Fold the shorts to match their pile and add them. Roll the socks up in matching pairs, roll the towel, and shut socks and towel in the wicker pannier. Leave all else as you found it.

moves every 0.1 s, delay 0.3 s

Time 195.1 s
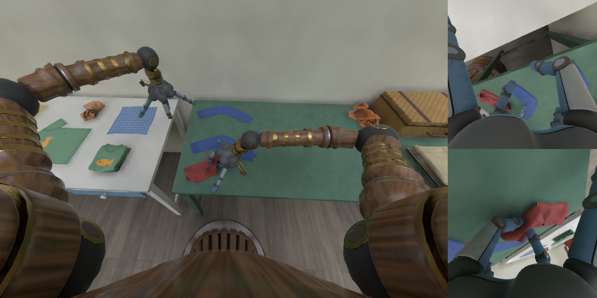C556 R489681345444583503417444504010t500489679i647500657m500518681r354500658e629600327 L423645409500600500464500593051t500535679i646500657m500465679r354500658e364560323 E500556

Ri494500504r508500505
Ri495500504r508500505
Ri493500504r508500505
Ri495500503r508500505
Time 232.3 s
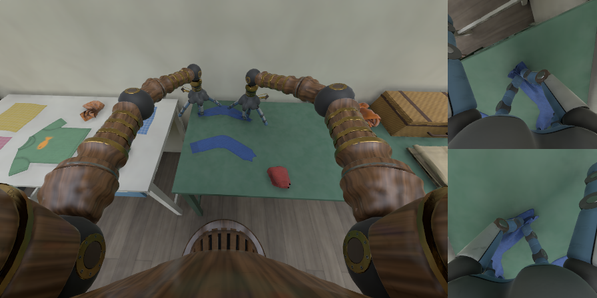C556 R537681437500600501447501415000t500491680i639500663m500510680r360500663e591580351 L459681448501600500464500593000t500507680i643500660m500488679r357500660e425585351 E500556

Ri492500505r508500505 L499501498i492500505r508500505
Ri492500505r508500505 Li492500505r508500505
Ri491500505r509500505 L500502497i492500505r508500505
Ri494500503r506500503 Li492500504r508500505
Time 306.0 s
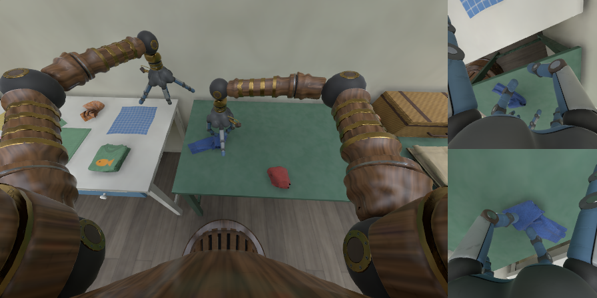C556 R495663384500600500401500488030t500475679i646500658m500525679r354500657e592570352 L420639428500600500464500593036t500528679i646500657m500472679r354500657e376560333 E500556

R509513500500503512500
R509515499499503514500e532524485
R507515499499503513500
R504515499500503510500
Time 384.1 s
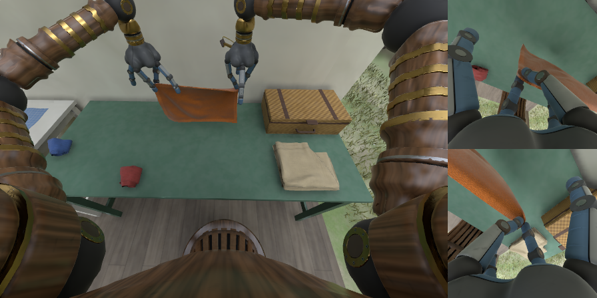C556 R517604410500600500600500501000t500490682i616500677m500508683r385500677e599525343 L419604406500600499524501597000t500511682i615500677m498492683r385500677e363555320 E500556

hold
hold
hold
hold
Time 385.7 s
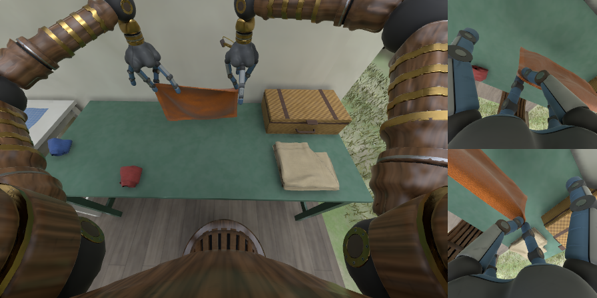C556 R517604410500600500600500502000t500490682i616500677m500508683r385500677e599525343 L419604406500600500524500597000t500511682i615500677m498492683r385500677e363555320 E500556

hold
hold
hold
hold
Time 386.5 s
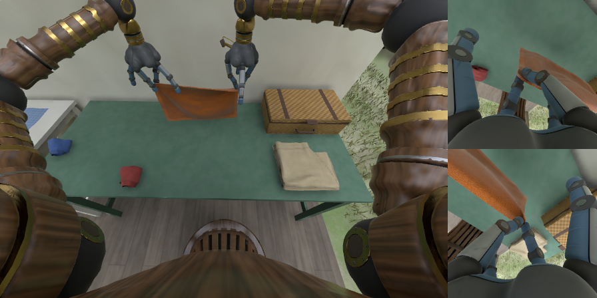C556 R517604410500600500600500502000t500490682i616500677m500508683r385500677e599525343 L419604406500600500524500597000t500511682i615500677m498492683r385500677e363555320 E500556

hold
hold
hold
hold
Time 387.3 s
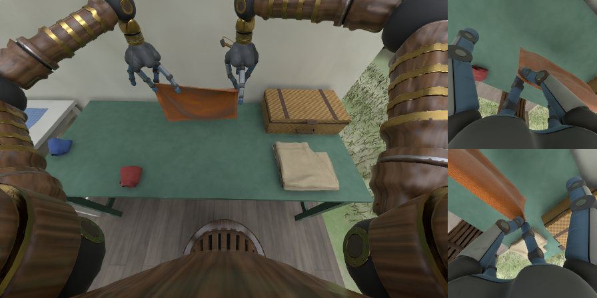C556 R517604410500600500600500502000t500490682i616500677m500508683r385500677e599525343 L419604406500600500524500597000t500511682i615500677m498492683r385500677e363555320 E500556

R507525510e496515508 L506523512
R507524507 L507522509501500500500
R506521502 L506521504
R506521499 L505520501
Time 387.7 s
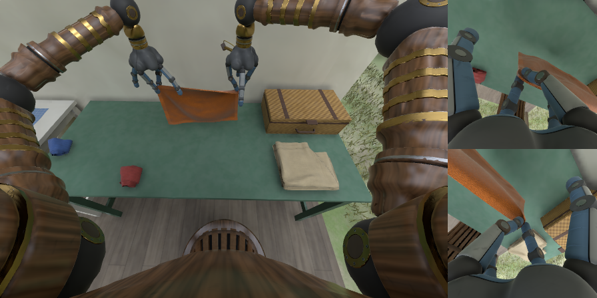C556 R518610413500600500600500501000t500490682i616500677m500508683r385500677e598528345 L420610410500600499524501597000t500511682i615500677m498492683r385500677e365557323 E500556

R506519498 L505519499
R506520496 L506519496502500500500e501509501
R507520492500500501500e506510500 L506519491
R507518487500500502500 L506517487502500500500
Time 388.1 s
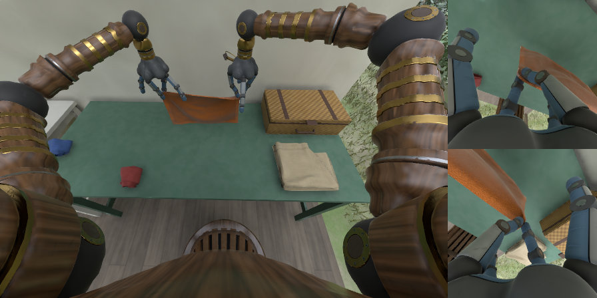C556 R521620414500600500600500501000t500490682i616500677m500508683r385500677e599534346 L422620412500600500524500597000t500511682i615500677m498492683r385500677e366564324 E500556

R506517482 L505517482502500499500
R505517481500500502500 L505517481502500499500
R504517482500500503500 L503517481502500499500
R503517483500500503500 L501516482502500499500
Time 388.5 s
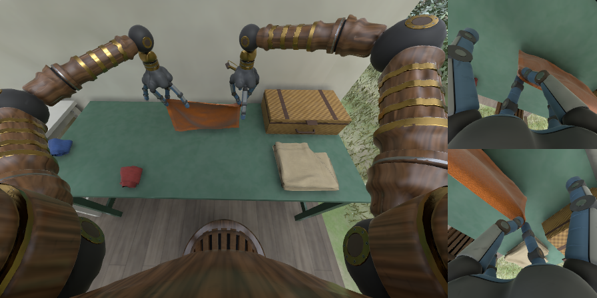C556 R523628411499600500600501502000t500490682i616500677m500508683r385500677e603537345 L424628409500600502524498597000t500511682i615500677m498492683r385500677e364568322 E500556

R502516483500500503500e511510497 L500516482503500499500
R502516482500500503500e511507496 L501516482503500499500
R502516481500500504500 L501515481503500499500
R502516481500500504500 L501515480503500499500
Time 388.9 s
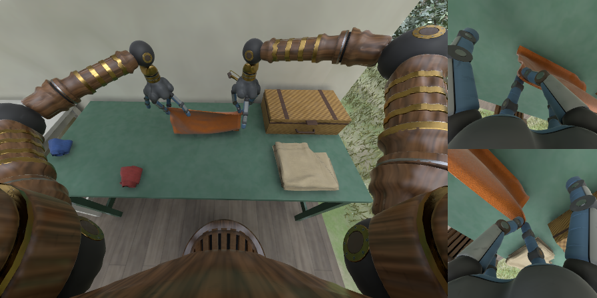C556 R524637403495600500600505502000t500490682i616500677m500508683r385500677e610541343 L426637401501600506524494597000t500511682i615500677m498492683r385500677e359574316 E500556

R502515481500500504500 L500515480503500499500
R502514481500500504500 L500515480503500499500
R501515480500500504500 L501515480503500499500e491511484
R502515480500500503500 L501515480504500499500
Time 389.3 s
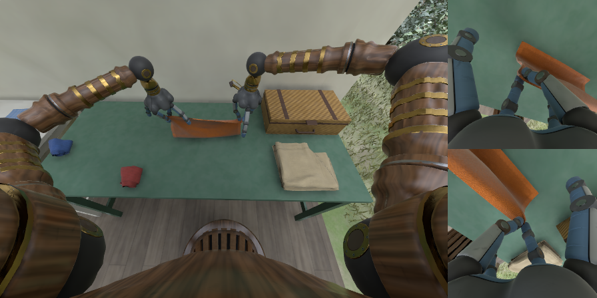C556 R524644395489599500599511502000t500490682i616500677m500508683r385500677e616544341 L426644393502599511524489596000t500511682i615500677m498492683r385500677e354580309 E500556

R502515481500500503500 L500514480504500499500
R502515481499500504500e510512495 L501514480503500499500
R501515480499500504500 L501515480503500499500
R502515481500500504500 L500516480503500499500
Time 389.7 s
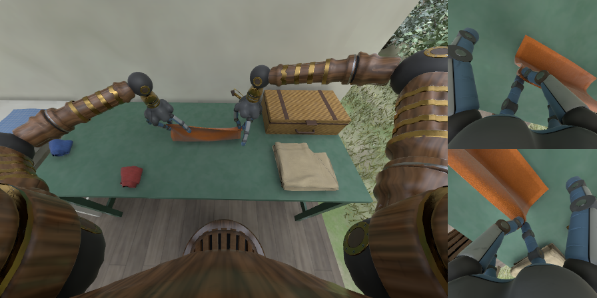C556 R525651387484599500599516502000t500490682i616500677m500508683r385500677e622549338 L426652385504599517524483596000t500511682i615500677m498492683r385500677e350586301 E500556

R502515481500500504500 L500515480504500499500
R502515481500500505500 L501515480504500499500
R502516481500500505500 L500515481504500499500
R502516482500500504500e511514492 L500516481504500499500
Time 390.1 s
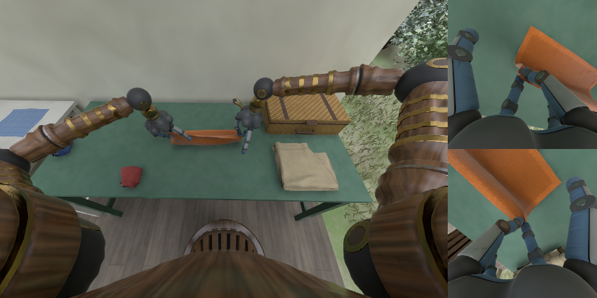C556 R525658379478598500598522502000t500490682i616500677m500508683r385500677e627553336 L426659377505598522523478595000t500511682i615500677m498492683r385500677e346592292 E500556

R501515482500500504500e509513493 L500516480504500499500
R502515482500500505500e511515492 L501515480504501499500
R502514481500500505500 L501514480505501499500
R502515480500500505500 L501515480505500499500
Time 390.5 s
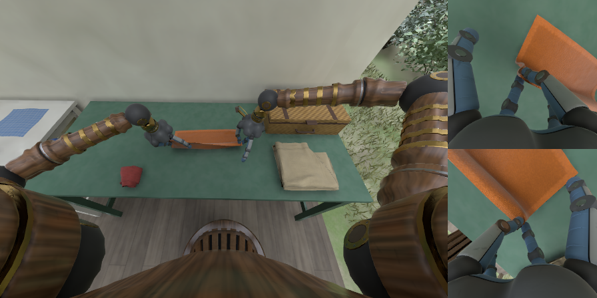C556 R525664372472596500596528502000t500490682i616500677m500508683r385500677e633558332 L426665369506596528523472593000t500511682i615500677m498492683r385500677e343598282 E500556

R501515479500500505500 L500514480504500499500
R502514480500500504500 L500513479504500499500
R502513480500500504500e510513489 L500513478504500499500
R501511480500501505500e510513488 L501512478504500498500
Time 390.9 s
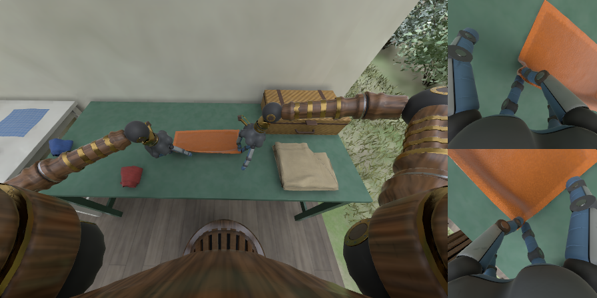C556 R525671365466594500594534502000t500490682i616500677m500508683r385500677e639566327 L426672362508594534523465591000t500511682i615500677m498492683r385500677e342605270 E500556

R502511478499500505500e510514487 L500511478504500498500
R502510479500500504500 L500510479504500499500
R501506486 L501505486
hold
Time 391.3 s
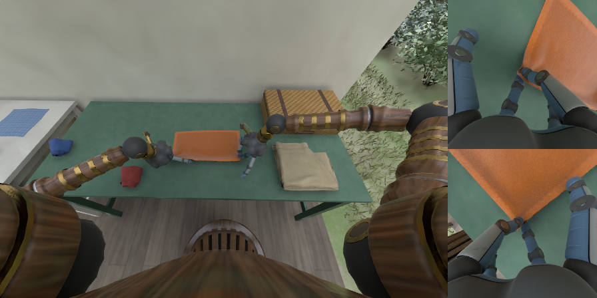C556 R526677356459591500591541501000t500490682i616500677m500508683r385500677e644572322 L427678352510591540522459588000t500511682i615500677m498492683r385500677e341609257 E500556

L500500500
hold
hold
hold
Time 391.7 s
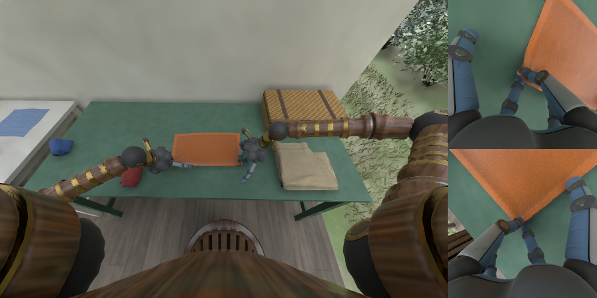C556 R526680351457590500590543501000t500490682i616500677m500508683r385500677e647576319 L427680348510590543522456587000t500511682i615500677m498492683r385500677e341612249 E500556

L501498498
hold
hold
hold
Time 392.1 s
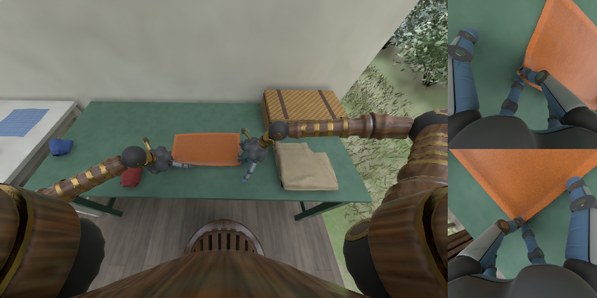C556 R526680351457590500590543501000t500490682i616500677m500508683r385500677e647575318 L427680348510590543522456587000t500511682i615500677m498492683r385500677e341611249 E500556

R503500499t500519489i503500498m500473485r497500499 L500499496t500480488i503500499m502526485r497500499
R506499499t500508493i514500492m500488492r487500494 L499499493t500492493i515500493m502511493r486500493
R508498499t500494497i517500491m500505497r478500488 L498498492t500507499i519500490m502494497r477500486
R508497499t500491498i522500486m500509497r479500487 L498497492t500510499i522500486m502490497r478500486
R507497499t500490498i518500487m499517498r484500489 L499496493t500509498i516500489m502482498r484500489
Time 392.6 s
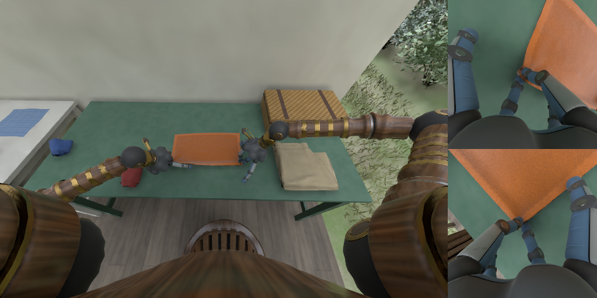C556 R527680351457590500590543501000t500490682i617500676m501508683r383500676e647575318 L427680347510590543522456587000t500511682i617500676m498492683r383500676e341611249 E500556

R506496499t500493499m499513498r488500491 L499496494i513500490m501488498r490500492
R505495499t500498500i507500494m500505499 L499496495t500501499i507500494m500495499r494500495e499500496
R505495499 L499495495m500501500
R505495499m500498500 L499494494
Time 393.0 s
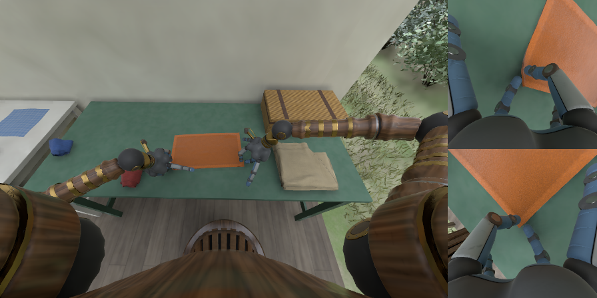C556 R530679351457590500590543501019t500481679i641500662m500519680r360500662e649574316 L426679345510590543522456587019t500520679i641500662m500481679r358500661e341610246 E500556

R505494500t500501500 L499494494i502500498
R505493500r498500498e501493499 L500494495i503500497m500501500
R504494499e502492499 L500494496
R502496499 L499496497
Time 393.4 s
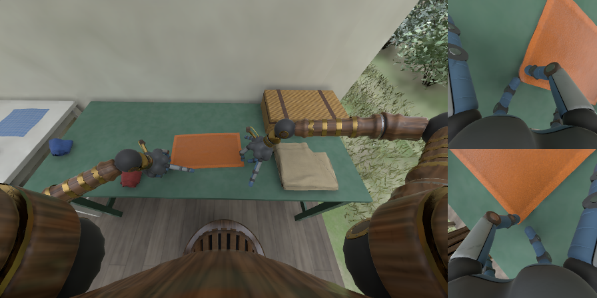C556 R532677351457590500590543501021t500480679i646500658m500521679r356500659e650573314 L425677342510590543522456587021t500520679i644500660m500479679r354500657e340609244 E500556

L500498499
Li504500496
R501500499
hold
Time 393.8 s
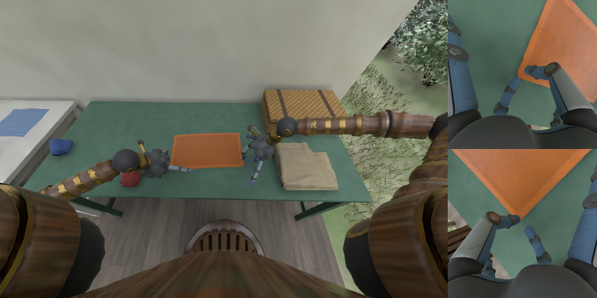C556 R533675352457590500590543501020t500480679i646500658m500520679r356500659e651570314 L425675341510590543522456587021t500520679i643500660m500480679r354500657e339607243 E500556

hold
R500500499
L500500499
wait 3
R502487499500495498500 L501487500497493500500t500505500m500495500
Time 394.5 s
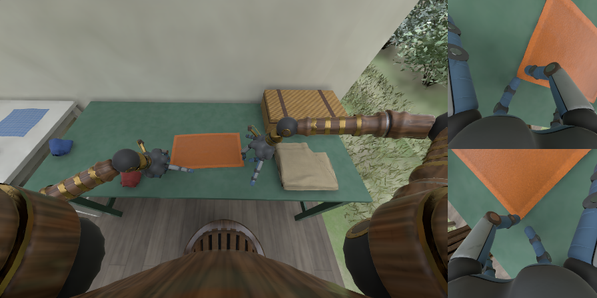C556 R533675352457590500590543501020t500480679i646500658m500520679r356500659e651570314 L425675341510590543522456587021t500520679i643500660m500480679r354500657e339607243 E500556

R505474500500489495500 L501475501494487501500t500511500m500489500e504505528
R508470500501487494500 L502474502492485501500t500511500m500489500
R510473499501487494500 L502479502492484501500
R512475499501486495500 L501484503494484501500
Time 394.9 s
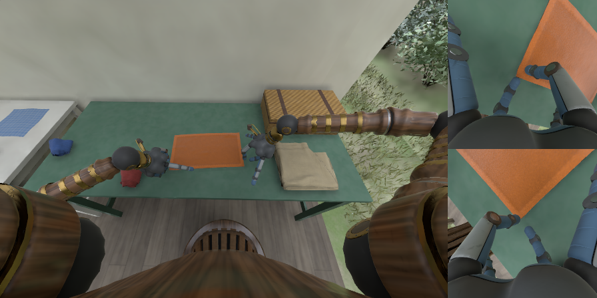C556 R534671352459591497591541506020t500480679i646500658m500520679r356500659e651568314 L425671342508591541516459590025t500523679i643500660m500478679r354500657e339608245 E500556

R514476499502484495500e497478501 L500489504495484500500
R518477499502483496500e500477497 L499493507496483499500
R520477499502484496500 L499494510496483498500
R524478500503484496500 L498494513496484498500
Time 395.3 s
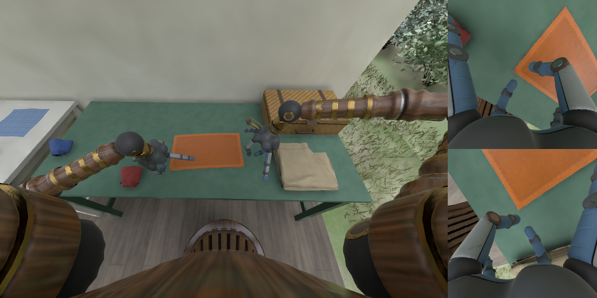C556 R539660351468594492591533526020t500480679i646500658m500520679r356500659e649556316 L425664342499595532494468595044t500532679i643500660m500469679r354500657e342610258 E500556

R526480499503484496500 L498495515496484499500e506496528
R528480499503484496500 L497495517496484499500e503484532
R529481500502484495500 L497495518496484499500e500478531
R531482500502483495500 L497496518496484499500e499477529
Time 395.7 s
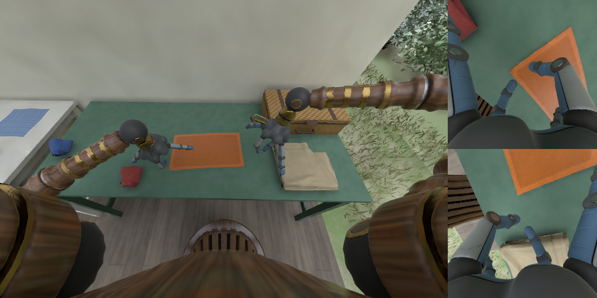C556 R549650352476597490583526549020t500480679i646500658m500520679r356500659e651546313 L424661347495597525469475592044t500532679i643500660m500468679r354500657e346614267 E500556

R532483499503483496500 L497497518497484498500e500476526
R533484498503484496500 L497497518497483498500e502478525
R534485498503484495500 L497497516496483498500e505486522
R534486499503484495500 L498498514496484498500e505488520
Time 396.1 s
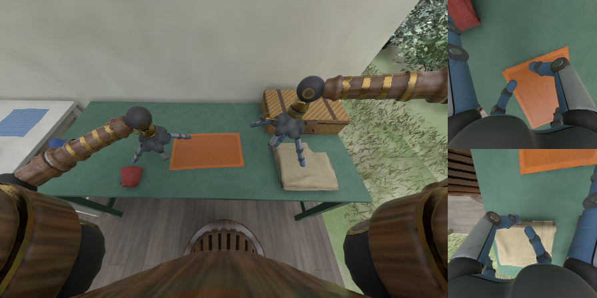C556 R562642352485598489569519570020t500480679i646500658m500520679r356500659e654539306 L422660355491598517447481583044t500532679i643500660m500468679r354500657e346606280 E500556

R534488499502484496500 L499499513497485498500e504486518
R535489499502484498500 L499499513498484498500e505491515
R536489499502483499500 L500499512499484498500
R538490498502483499500 L500499510500485498500
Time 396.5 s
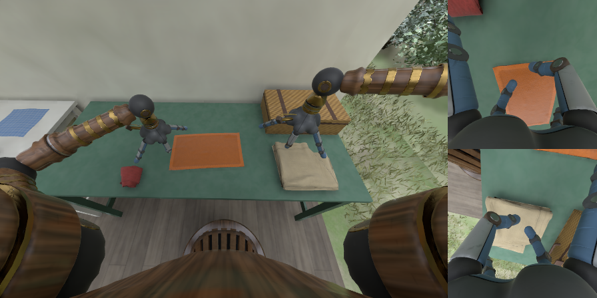C556 R577636352493599491550511586020t500480679i646500658m500520679r356500659e657533297 L421659362491599509427488567044t500532679i643500660m500468679r354500657e347598289 E500556

R538490498502483499500e510498474 L500500509500485498500
R540491497502483499500e509498473 L499501509499484498500
R541491497503484499500e508499472 L499501509499484497500
R542492497503484499500e508502472 L500501509500485497500
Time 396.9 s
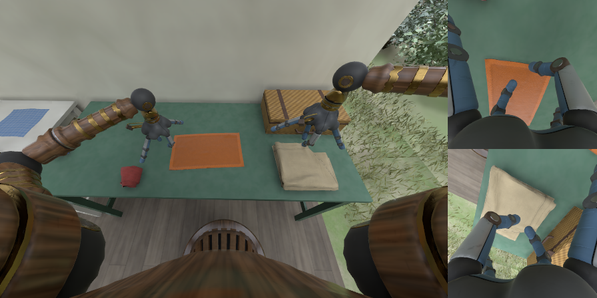C556 R593632352496600493527508596020t500480679i646500658m500520679r356500659e663532285 L421659367493600505413491548044t500532679i643500660m500468679r354500657e348598294 E500556

R544492497502483499500e508504473 L500501509500485498500
R545493497502483499500e507505474 L500502508499485498500
R546494497502483499500e506506475 L499503508499484498500
R547495497502483499500e505507476 L499503508500484498500
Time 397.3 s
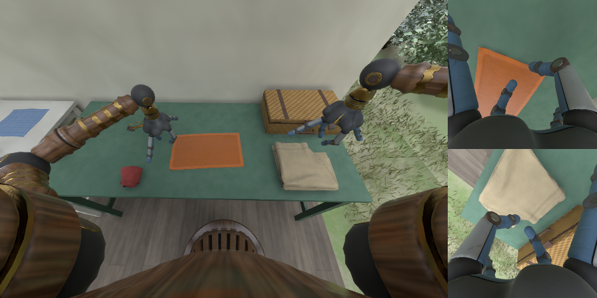C556 R609629352498600496505504600020t500480679i646500658m500520679r356500659e667531271 L421660371496600503404495529044t500532679i643500660m500468679r354500657e351601295 E500556

R544496497502484499500e504507479 L499503507500486498500e502500504
R527497497501491499500e502504489 L499501503500491498500e500494503
R509499498501497499500e500501500
L499500499
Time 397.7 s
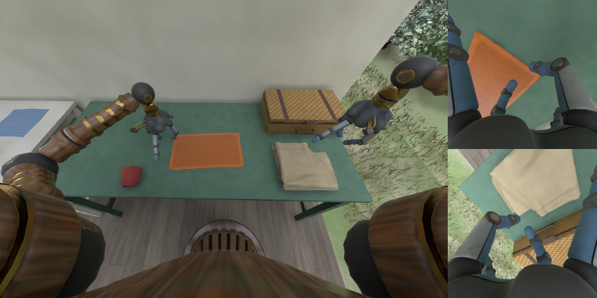C556 R632626352499600499476501597020t500480679i646500658m500520679r356500659e670534258 L421661375499600500400499502044t500532679i643500660m500468679r354500657e353604297 E500556

hold
R498498499
hold
R498498499
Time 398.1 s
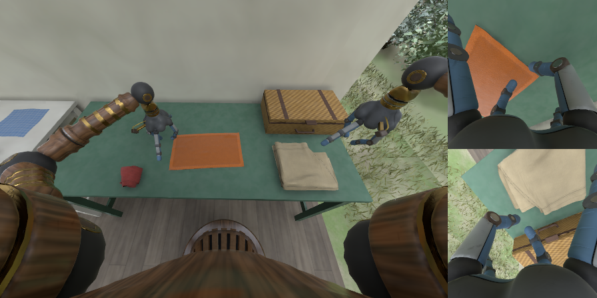C556 R637626351500600500470500595020t500480679i646500658m500520679r356500659e671535254 L421662376500600500400500497044t500532679i643500660m500468679r354500657e353603297 E500556

R497498499 L499499499
hold
hold
hold
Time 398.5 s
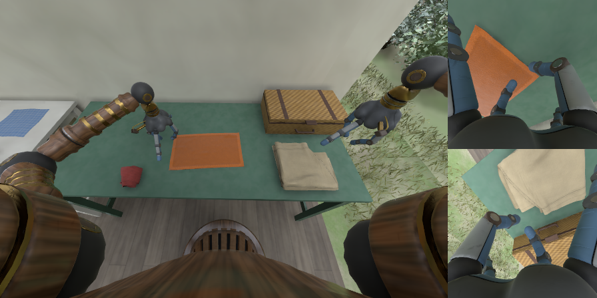C556 R636626351500600500470500596020t500480679i646500658m500520679r356500659e671535254 L420662376500600500400500497044t500532679i643500660m500468679r354500657e352603297 E500556

L504505493t500499499i502500498m500502499
L509510488500499500500t500495498i501500499m500507497r503500502
L510512486t500499499i503500498m500502499r501500500
L509513488500499500500t500496498i501500499m500507497r503500502
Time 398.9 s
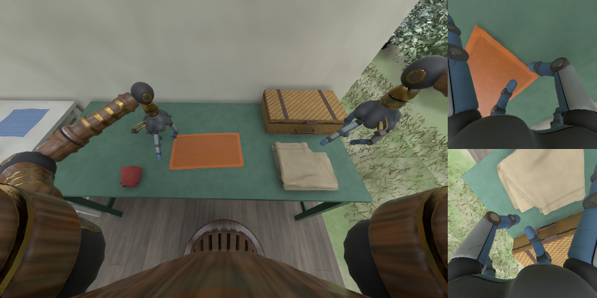C556 R636626351500600500470500596020t500480679i646500658m500520679r356500659e671535255 L421662376500600500400500497044t500532679i643500660m500468679r354500657e352603297 E500556

L508514490t500493497i497500502m500511495r506500505
L508514491500499500500t500490496i492500506m500514494r507500506
L507514493500498500500i492500506r508500506
L506515496t500507504i506500495m500489506r494500495
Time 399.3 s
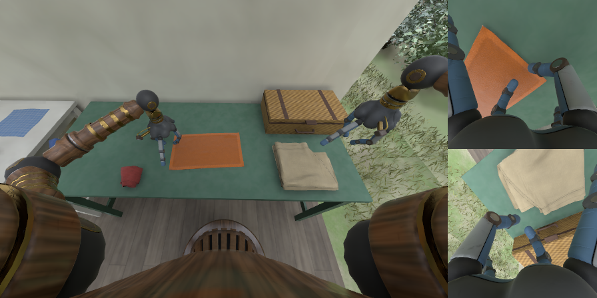C556 R636626351500600500471500596020t500480679i646500658m500520679r356500659e671535255 L425667371500600500400500496034t500528677i644500660m500474676r357500659e353607295 E500556

L505516498
L505517499m500487506r492500494
L504517499500500500500r496500497
L503517499r499500499
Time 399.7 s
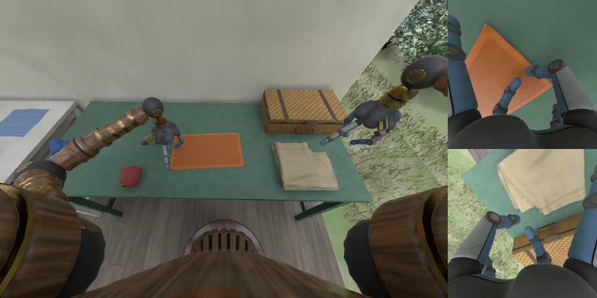C556 R636626351500600500471500596020t500480679i646500658m500520679r356500659e671535255 L428674369500600500400500494026t500525676i641500662m500479675r360500662e355612295 E500556

L501511499
hold
hold
hold
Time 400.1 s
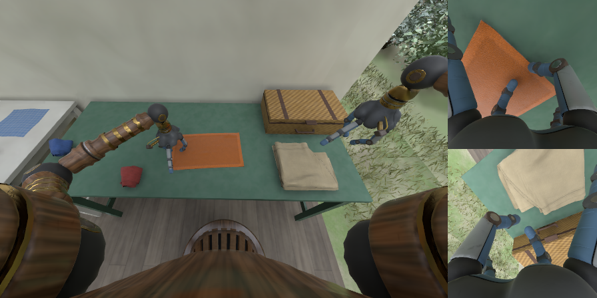C556 R636626351500600500471500596020t500480679i646500658m500520679r356500659e671535255 L430682369500600500400500494040t500530679i646500658m500471679r354500658e357615294 E500556

hold
L500501499
L500503499
L499503499
L499503499
hold
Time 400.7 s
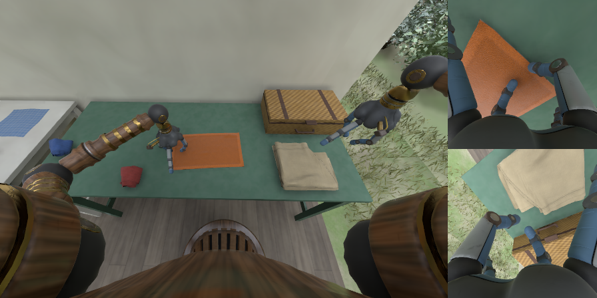C556 R636626351500600500471500596020t500480679i646500658m500520679r356500659e671535255 L430682369500600500400500494040t500530679i646500658m500471679r354500658e357616294 E500556

Lm500499500
hold
hold
hold
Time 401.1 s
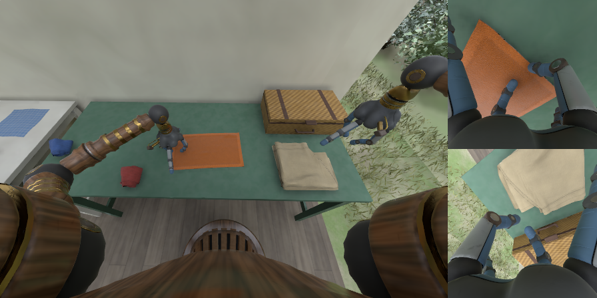C556 R636626352500600500471500596020t500480679i646500658m500520679r356500659e671535255 L430683369500600500400500494039t500529679i646500658m500471678r354500657e357616294 E500556

L500502499t500496501m500504501
L501502499
L502502499t500495500m500504500
L503502499t500495500m500505500
L503502499t500495500m500505500
L503502499t500495500m500504500
L502503499t500495500m500505500
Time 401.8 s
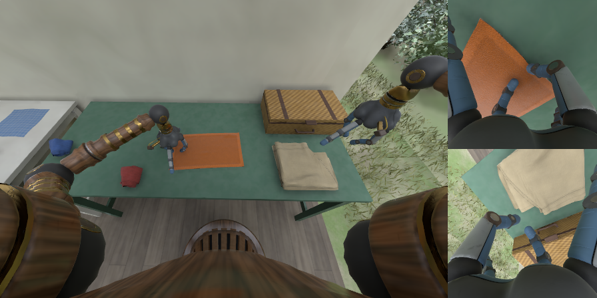C556 R636626352500600500471500596020t500480679i646500658m500520679r356500659e671535255 L431683369500600500400500494031t500525679i646500658m500474679r354500657e358616295 E500556

L502503499t500495500m500504500
L503502499t500496500m500504500
L503502499t500496500m500504500
L503502499t500496501m500504501
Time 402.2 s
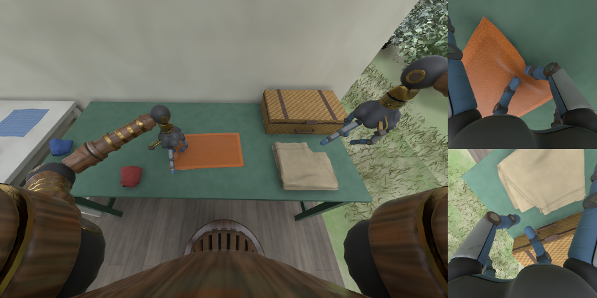C556 R636626352500600500471500596020t500480679i646500658m500520679r356500659e671535255 L432683369500600500400500494019t500518679i646500658m500480678r354500657e358617295 E500556

L503502499t500496501
L503503499t500501500m500504500
L503503499m500505500
Lm499505500
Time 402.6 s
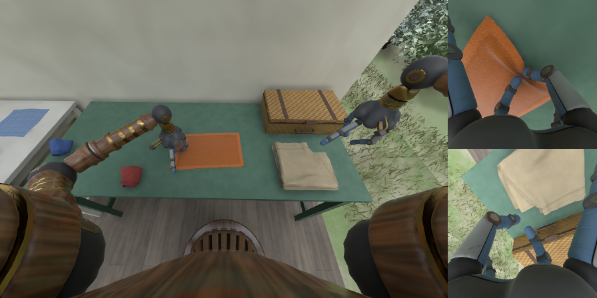C556 R636626352500600500471500596020t500480679i646500658m500520679r356500659e671535255 L433683369500600500400500494009t500513679i646500658m500485678r354500657e359617296 E500556

Lm500505500
Lt500499499m499501499
L500502498t500493497i498500502m499508495r502500502
Lt500488494i493500506m499514491r506500505
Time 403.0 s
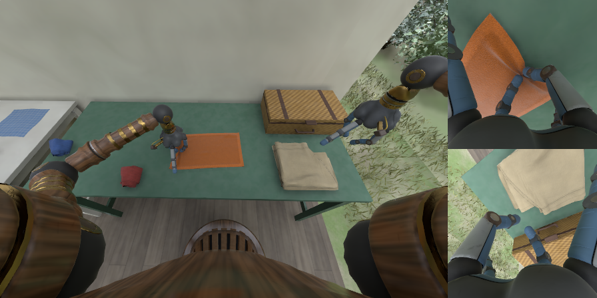C556 R636626352500600500471500596020t500480679i646500658m500520679r356500659e671535255 L434683370499600500400499494006t500515679i646500658m501489679r354500657e360617297 E500556

L500502499t500486493m500518489r508500506
Li492500506r508500506
Li492500506r508500506
Li492500506r508500505
L500499499i492500505r508500505
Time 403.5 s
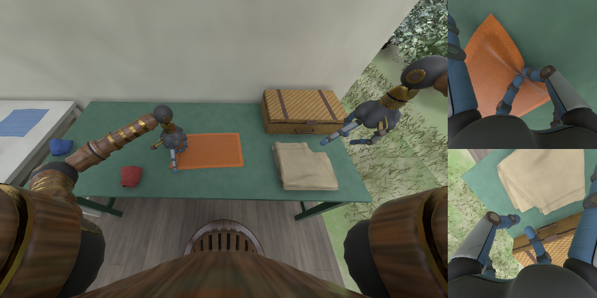C556 R636626352500600500471500596020t500480679i646500658m500520679r356500659e671535255 L434683369500600500400500494002t500512678i641500662m500491678r359500662e360617297 E500556

L501492499500500501500i492500505r508500505
L501487499499500502500i492500505r507500504
L501485499499500502500i492500505r507500504
L502485499500500502500i493500504r507500504
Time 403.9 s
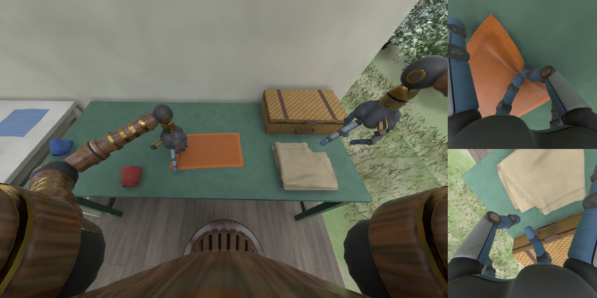C556 R636626352500600500471500596020t500480679i646500658m500520679r356500659e671535255 L435682370500600500400500494001t500512678i632500669m500491678r369500668e360617297 E500556

L504485499500500503500r506500503e501485514
L506485499500500504500r506500503e501474521
L508485500500500504500i498500501r505500503e503473523
L509488500500500504500e507480521
